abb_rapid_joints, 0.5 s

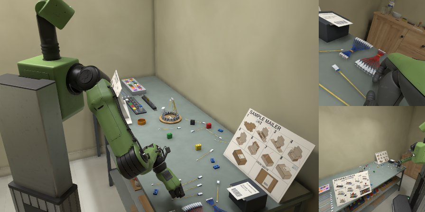R joints -39 42 112 -90 150, 183 -468 36, 22 -14 -97, -54 -84 0, 10, tips 18 29 106, 17 65 108, 6 43 74, -10 40 66. Torso joints 819. Base. Camera -760 -813 913, 83 38 -41, 41 -91 -1
MoveAbsJ [-38.8,41.9,111.7,-90.2,149.6], vmax, fine, tool0;
g_MoveTo 10.3;
Set_thumb [17.5,28.8,106.3];
Set_index [17.5,65.1,107.6];
Set_middle [6.3,43.2,73.8];
Set_ring [-10.0,40.3,66.0];
Set_torso [819.5];
Set_base [0.0,0.0,0.0];

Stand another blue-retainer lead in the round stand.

MoveAbsJ [-35.2,37.1,104.1,-84.6,148.6], vmax, fine, tool0;
g_MoveTo 10.2;
Set_thumb [17.7,28.5,106.3];
Set_index [17.3,64.9,107.6];
Set_middle [6.3,43.5,74.0];
Set_ring [-10.0,40.3,66.1];
